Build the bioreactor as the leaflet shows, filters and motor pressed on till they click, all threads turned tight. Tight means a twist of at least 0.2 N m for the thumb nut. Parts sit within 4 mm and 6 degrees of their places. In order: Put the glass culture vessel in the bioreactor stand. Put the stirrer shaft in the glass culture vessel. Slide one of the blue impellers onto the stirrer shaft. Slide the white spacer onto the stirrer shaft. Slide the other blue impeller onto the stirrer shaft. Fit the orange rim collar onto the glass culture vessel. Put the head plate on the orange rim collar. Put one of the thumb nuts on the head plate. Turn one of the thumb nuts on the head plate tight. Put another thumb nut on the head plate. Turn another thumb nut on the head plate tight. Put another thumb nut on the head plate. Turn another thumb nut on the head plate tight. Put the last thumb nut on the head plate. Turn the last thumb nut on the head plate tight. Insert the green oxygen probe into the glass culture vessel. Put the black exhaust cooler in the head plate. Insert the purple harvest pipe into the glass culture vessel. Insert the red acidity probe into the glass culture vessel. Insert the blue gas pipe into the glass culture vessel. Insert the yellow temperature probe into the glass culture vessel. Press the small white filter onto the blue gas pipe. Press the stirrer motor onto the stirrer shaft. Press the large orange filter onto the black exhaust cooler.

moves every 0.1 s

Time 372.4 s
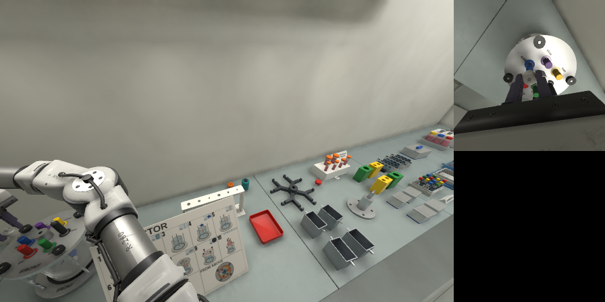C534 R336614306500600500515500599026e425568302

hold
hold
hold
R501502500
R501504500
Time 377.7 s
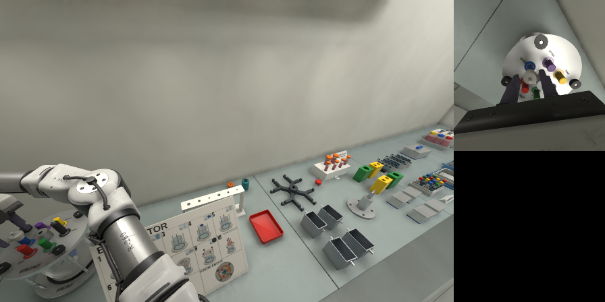C534 R336619305501600500516500599039e425570303

R500492500
R501483501500500500523
R508472504
R518468509500499500500
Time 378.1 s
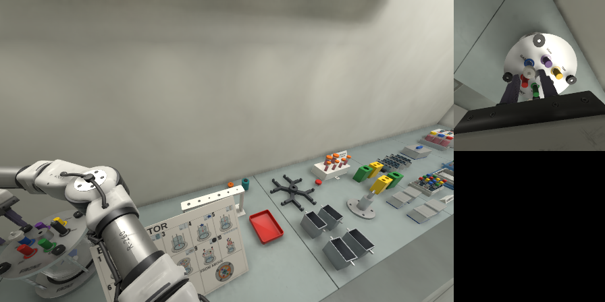C534 R338612306501600500515500599039e426567303

R532477517
R543491524500498500500
R552502528499498500500
R556508529499498500500
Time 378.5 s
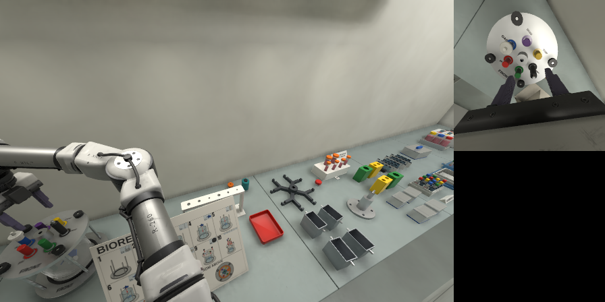C534 R355607315500600500513500599062e443563315

R558510530499498500500
R558510530500497500500
R558510530
R557510530499498499500
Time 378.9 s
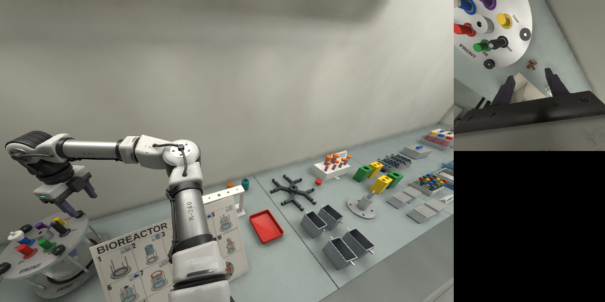C534 R379611328500600501510499600062e469564326

R557510530499498499500
R557510530499497500500e555510507
R557510530e554511503
R557510530500498499500e552509499
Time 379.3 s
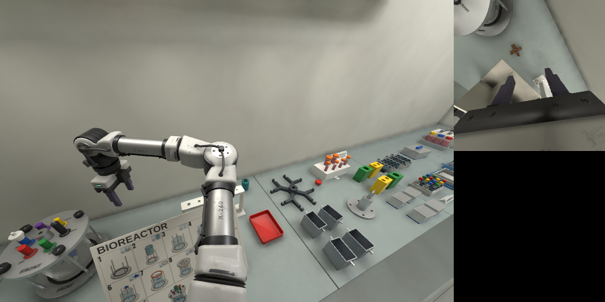C534 R404615341500600500506500600062e493568329

R557510530500497499500
R557509530
R557510530500498500500
R557510530500498500500
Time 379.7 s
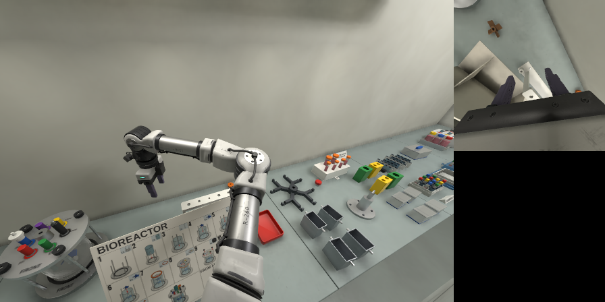C534 R429620354500600500503500600062e514572326

R557510530500498500500
R556510530500497499500
R556510530500497499500
R557509530500498500500
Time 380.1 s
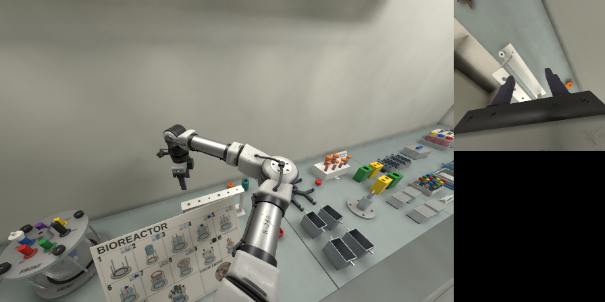C534 R454624367500600500499500600062e530575320

R557510530500498500500e525510487
R557510531500498500500
R557510531500498500500
R557510530500498499500
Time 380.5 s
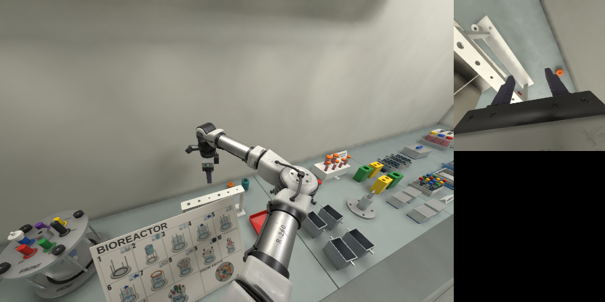C534 R479628380499600499496500600062e540578315

R556510530501498499500
R556510530501498500500
R557510530500497500500
R556511530
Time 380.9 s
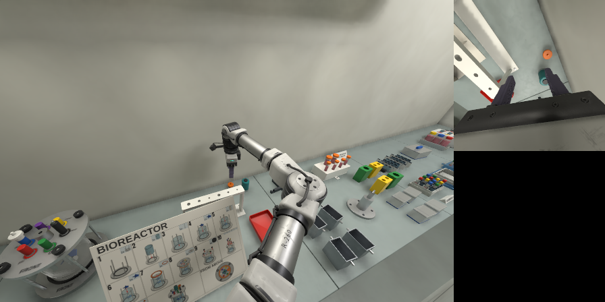C534 R504632393500600500492500600062e543580312

R551513528500498499500
R543518524501498499500
R529526516
R515532509500499500500
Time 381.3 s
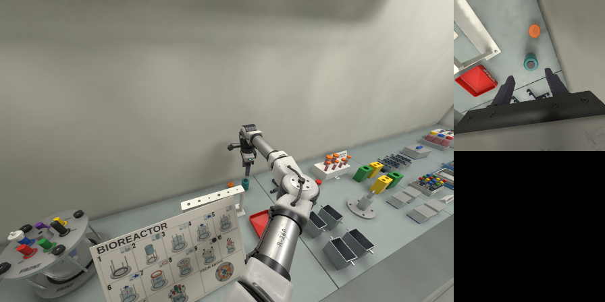C534 R522640402500600500490500599062e541584314

R505527504
R501518501
R499509500
R499504500
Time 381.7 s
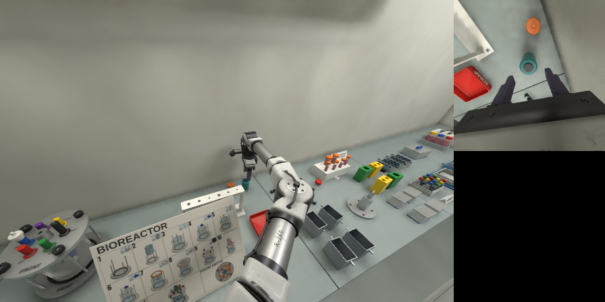C534 R524649403500600499489501599062e540588315

hold
R500501500
hold
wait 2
R499505499
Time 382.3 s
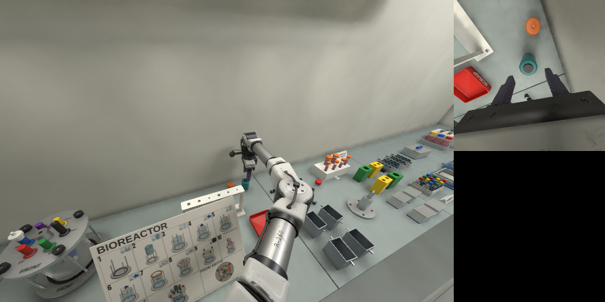C534 R524649403500600500489500599062e540588315

R499511499
R499519499
R498524499
R498526499
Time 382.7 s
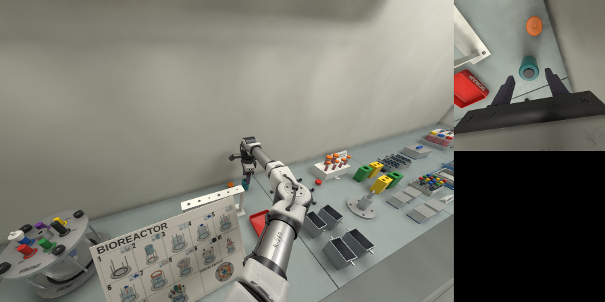C534 R523657403500600500489500599062e540592315

R499525499
R500520500501500500500
R500514500
R500507500
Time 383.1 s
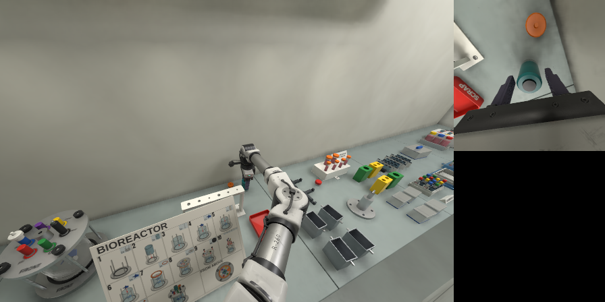C534 R523665403500600500489500599062e539596315

R500502500
hold
R500500500500500500460
R500500500500500500460
R500500500500500500460
hold
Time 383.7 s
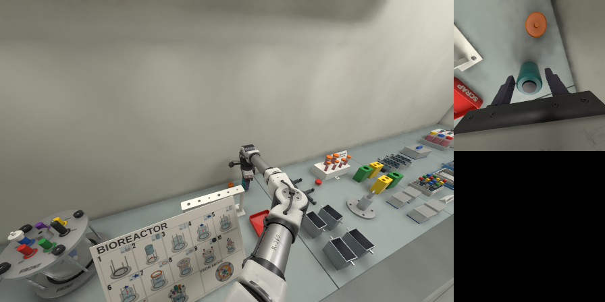C534 R523666403500600500489500599057e539597315

hold
R500500500500500500460
R500500500500500500490
R500500500500500500490
R500500500500500500490
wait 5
R500493500
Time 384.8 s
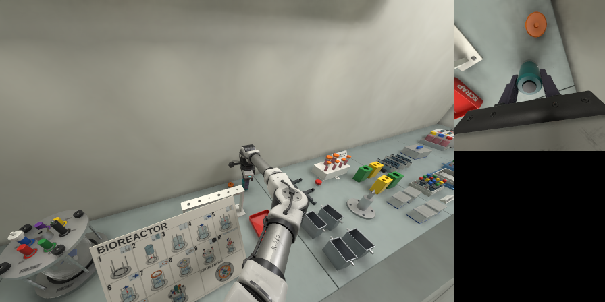C534 R523666403500600500489500599043e539597315

R499484499
R494470497
R486462493
R471465485e509487494
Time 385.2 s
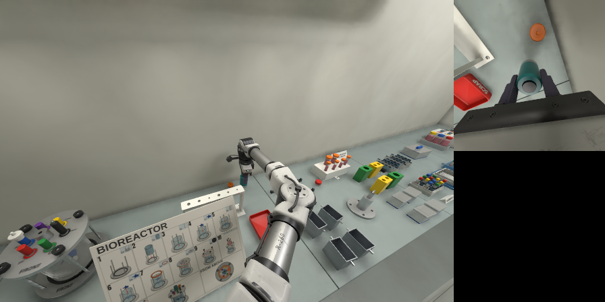C534 R519653401500600501489499599043e541591314

R457473477
R450478473
R447479471
R445479470
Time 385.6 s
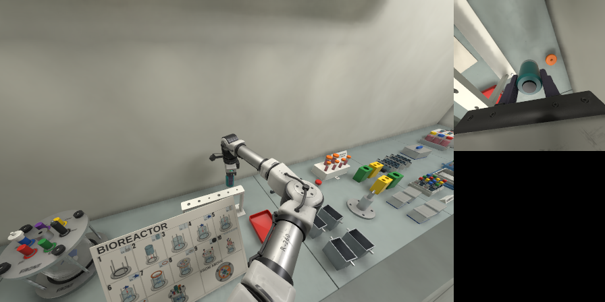C534 R497644389501600500489500599043e544587312

R445480471
R445479471
R445479471
R446479471
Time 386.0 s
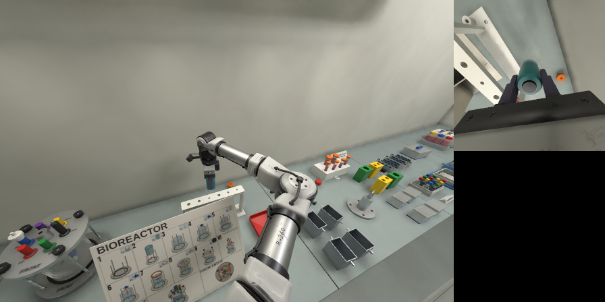C534 R473636377501600500489500599043e540583315

R446479471
R445479471
R446480471e473492515
R446480471
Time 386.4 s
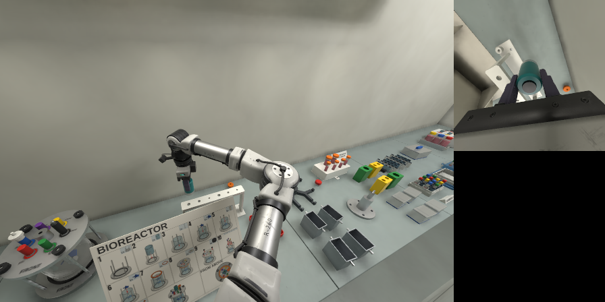C534 R450627364500600500489500599043e530578321

R446480472
R446479471
R446479471
R446479471
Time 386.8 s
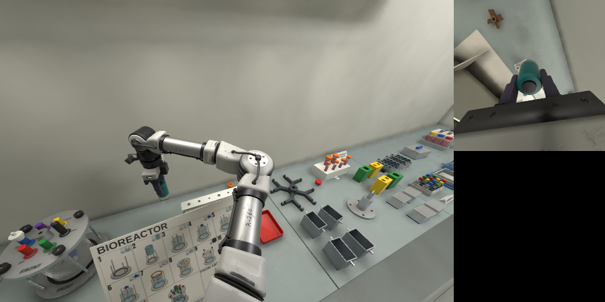C534 R426619352500600500489500599043e514573326

R446480472
R446480472501500500500
R446479472
R446479471
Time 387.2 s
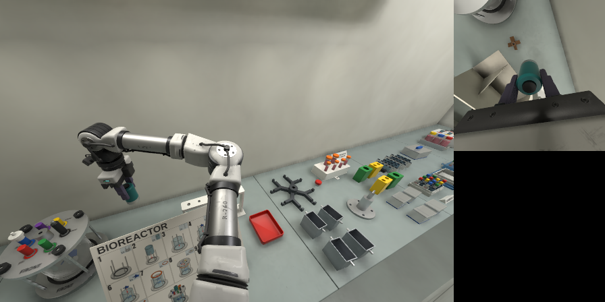C534 R402610339501600500489500599043e493567329

R446480471
R446480471
R447480472
R447479472
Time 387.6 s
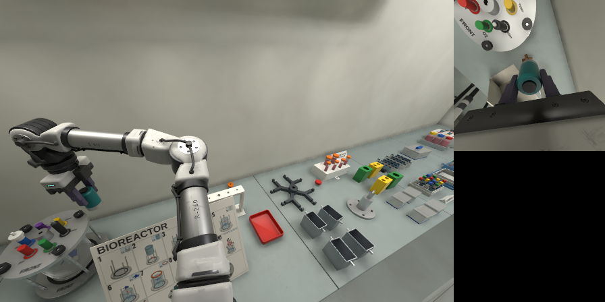C534 R379602327501600500489500599043e470561326

R446480471
R448480472
R451484474
R455496477
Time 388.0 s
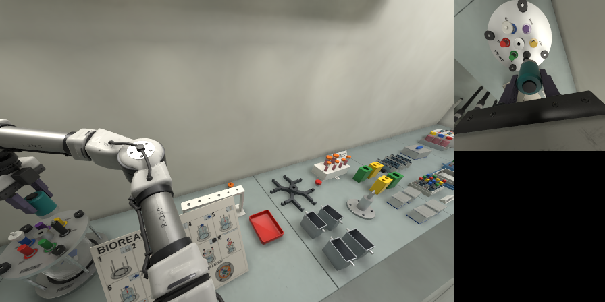C534 R357595315500600500489500599043e447558316

R461509480
R474523486
R486531492
R495527498
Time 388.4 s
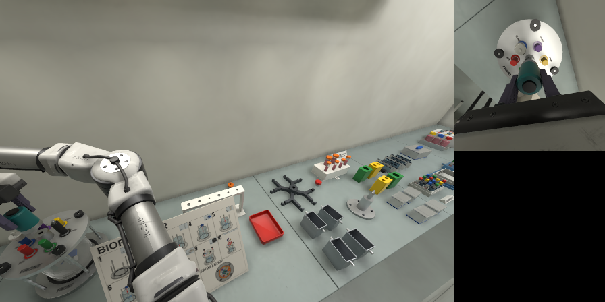C534 R347605310500600500489500599043e435562310

R499517500
R501508500
R501504500
hold
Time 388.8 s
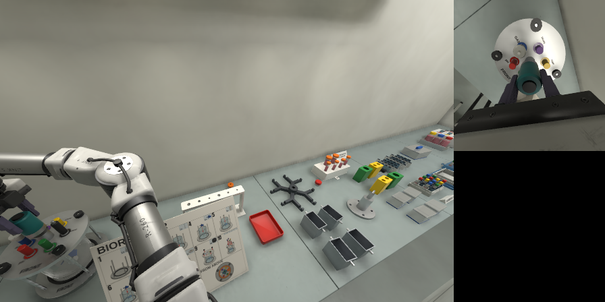C534 R347609310500600500489500599043e436564311

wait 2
R500499500
R500501500
R500503500
R500504501500500499500
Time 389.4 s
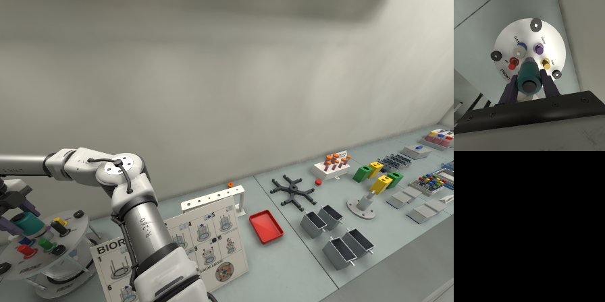C534 R347610310500600500489500599043e436565311

R500504501
R500504500
R500505500
R501505500
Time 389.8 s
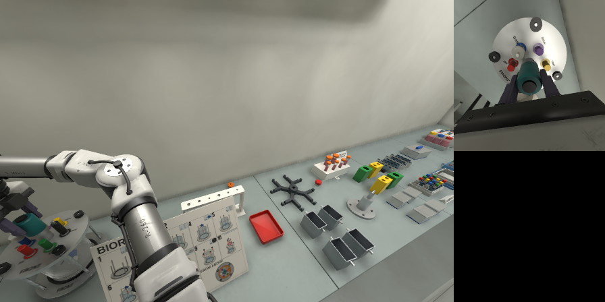C534 R347612310501600500489500599043e435566311

R501505500
R500504500
R500504500
R500504500
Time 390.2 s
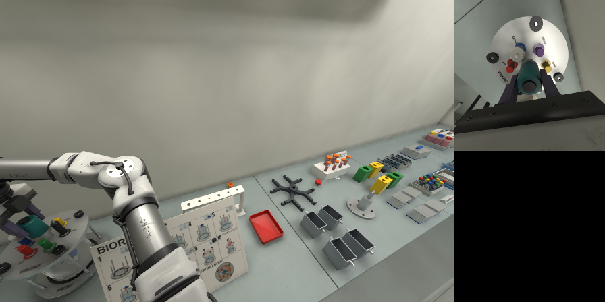C534 R347614310501600500489500599043e436567311

R500504500
R500504500
R500505500
R500508500
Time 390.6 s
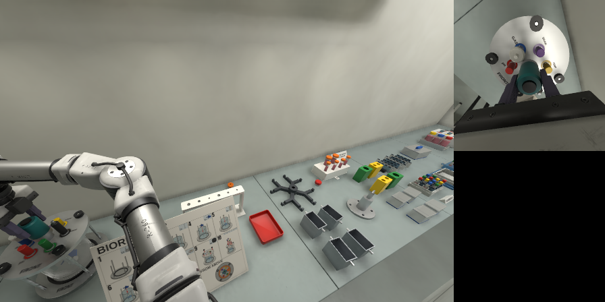C534 R347616310500600500489500599043e436568312

R500510500
R500512500499500499500
R500515500
R500516500
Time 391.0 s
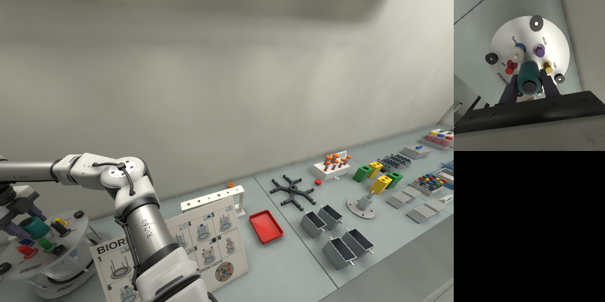C534 R346616311500600500489500599043e435568312

R500518500
R500520500
R500522499
hold
R499501501500500499500
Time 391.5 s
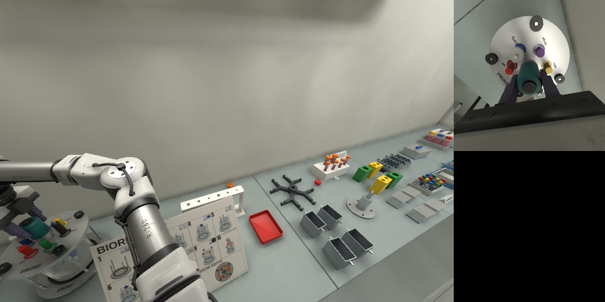C534 R346616311500600500490500599043e435568312

R499500501
hold
hold
hold
hold
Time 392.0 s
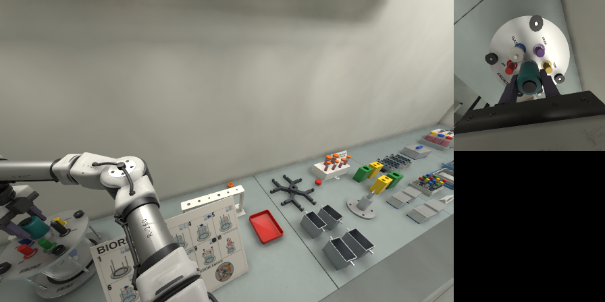C534 R347616310500600500490500599043e436568312

R500498500
hold
R500497500
hold
R500496500
hold
hold
R500498500
R500500500500500499513
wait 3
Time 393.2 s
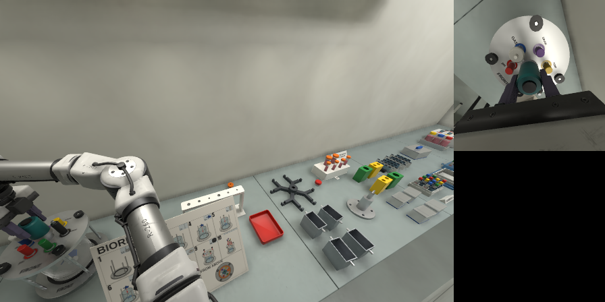C534 R347616310500600500490500599049e436568312

hold
hold
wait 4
R500501500
hold
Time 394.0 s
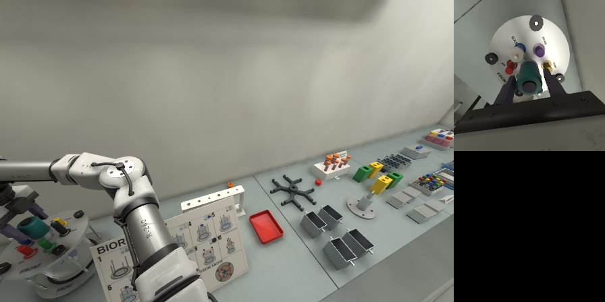C534 R347616310501600500490500599056e436568312

R500501500
hold
hold
R500493500
R501483500500500500496
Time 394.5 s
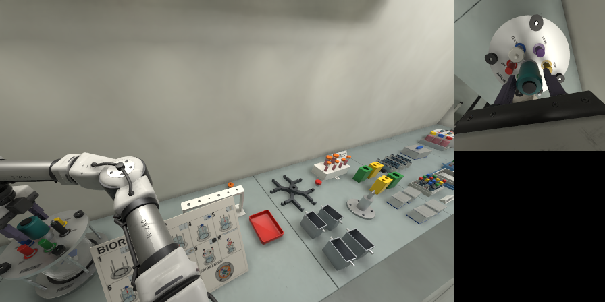C534 R347615310501600500490500599056e436567311

R504469502500503500500
R510462507500507499500
R523469515500516499500
R535483522500525499500
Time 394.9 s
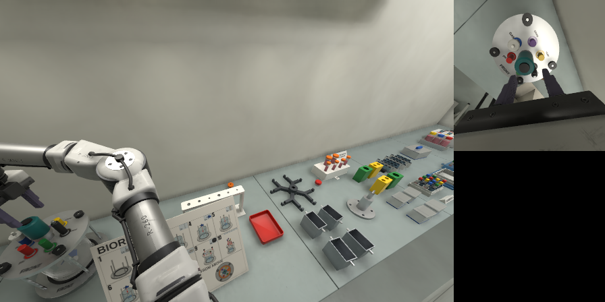C534 R352602313502600500502500600052e439561312

R545499528500532498500
R550511530499535497500
R551516531499536497500
R551517531498536498500
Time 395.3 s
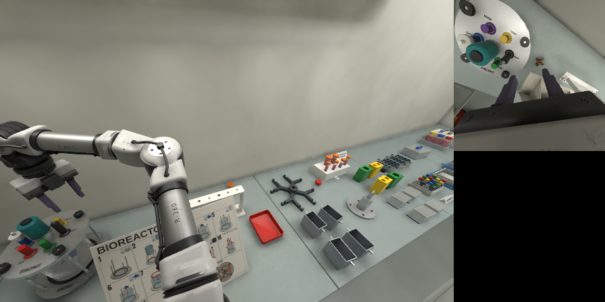C534 R372604326504600497550500587052e459559322

R552517531498537498500
R552517531498537498500
R551517530498537498500
R551517530498537498500
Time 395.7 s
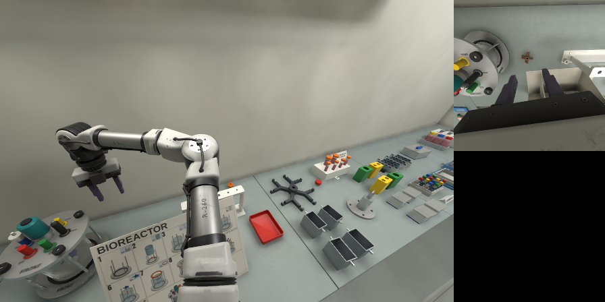C534 R395612339504600492588501548052e481561327

R551517531498537499500
R550517531498536499500
R550517531498536499500
R550517531498537500500
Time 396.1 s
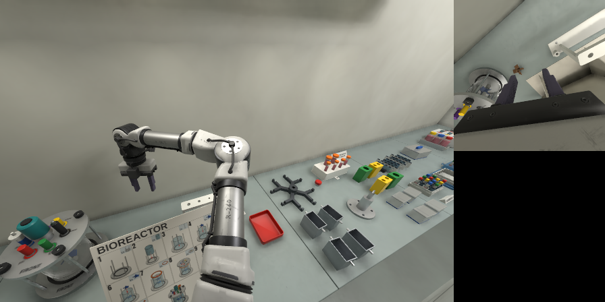C534 R417619353499599488600500495052e501563327

R550517532498537501500
R550517532498537501500e540510492
R549517532498536501500
R549517532498536501500
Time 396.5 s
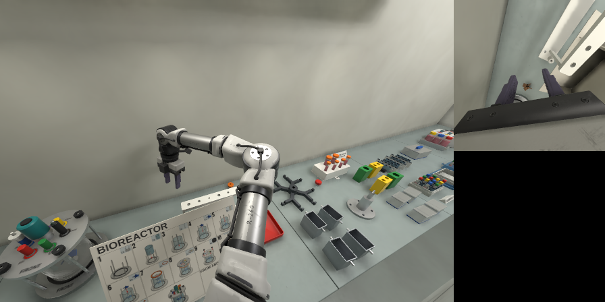C534 R438626366490599487582501443052e519566324

R549517532498537501500
R549517533498537501500
R550517533499536502500
R550517534500536502500
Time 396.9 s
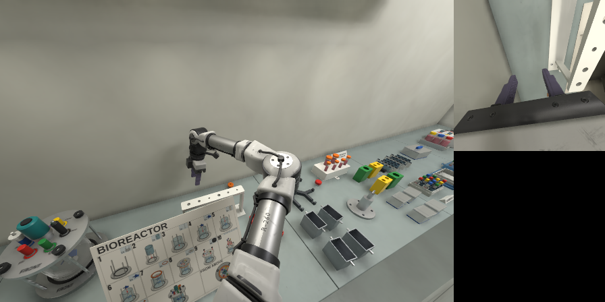C534 R460634380482598492540500408052e531570319

R550517534500537502500
R550517534500537502500
R550518534500536502500
R550517534500536502500
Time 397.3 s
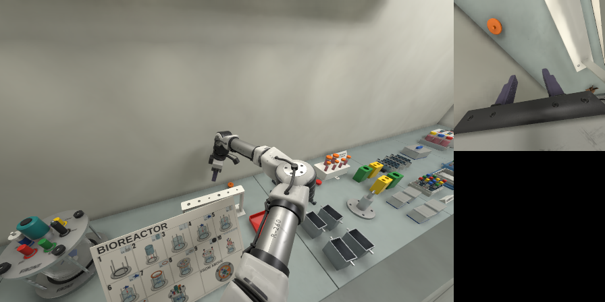C534 R482641395477597503485500401052e538573315

R548519532501535501500
R543521529501531501500
R530528520501521501500
R517533511501512500500
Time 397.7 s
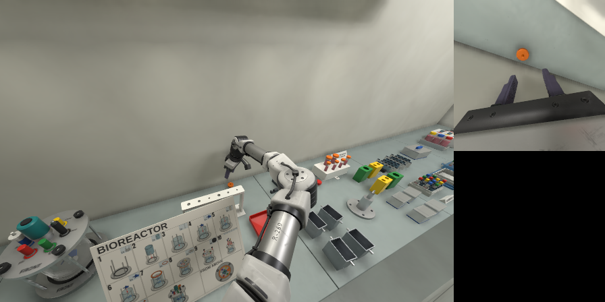C534 R500651407478597514444499417052e540579315

R506528504
R501518501
R499510500
R499505500
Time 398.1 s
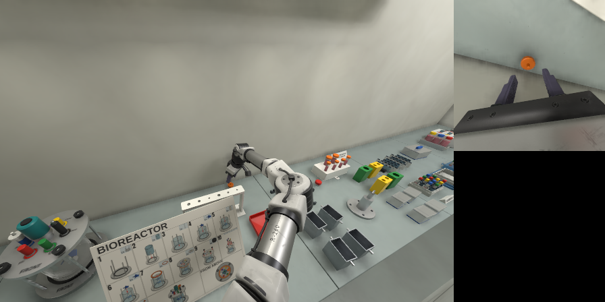C534 R502660408479597515441500419052e539584315

hold
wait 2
R500500500
R500501500
R500506500
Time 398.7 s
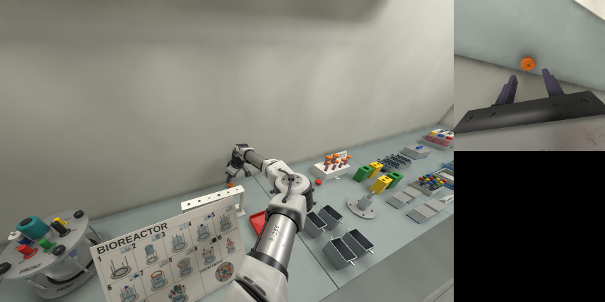C534 R502660408479597515441500419052e539584315

R500513501
R499522501
R499527500500501500500
R500524500
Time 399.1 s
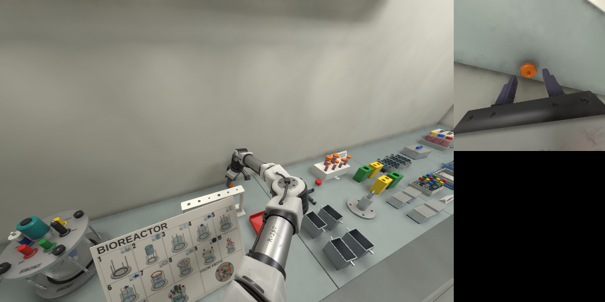C534 R501669408479597515441500419052e538588316

R500517500
R500508500
hold
R500500500
R500500500500500500460
R500500500500500500460
R500500500500500500460
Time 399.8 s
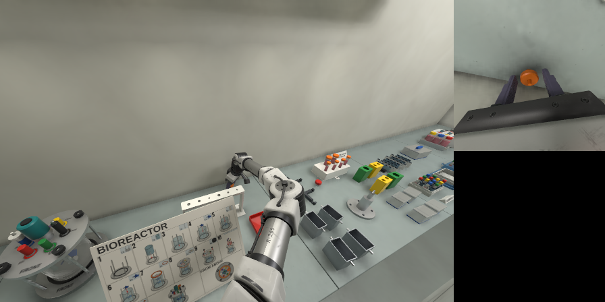C534 R502673409479597515440500420052e537591317

hold
hold
R500500500500500500460
hold
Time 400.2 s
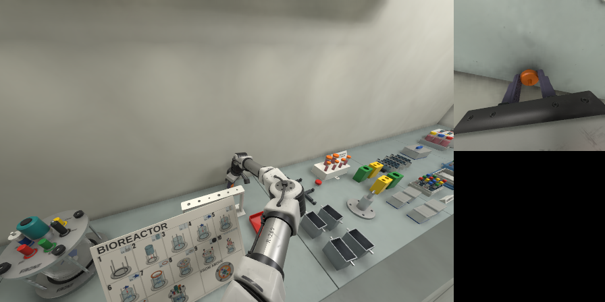C534 R502673409479597515440500420034e537591317

hold
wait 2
R500493500
R499484499
R494470496500498500500e506486496
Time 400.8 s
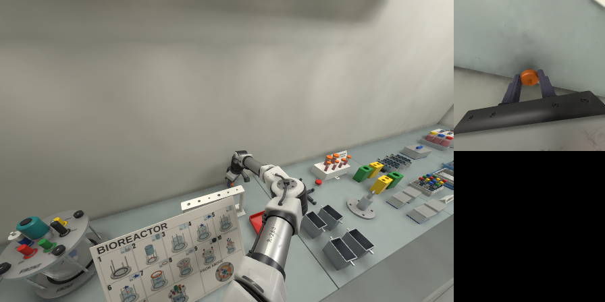C534 R501669408479597515441500420034e538589316

R487461491500496500500
R474463483500492500500
R461469475500489501500
R454473470499486501500
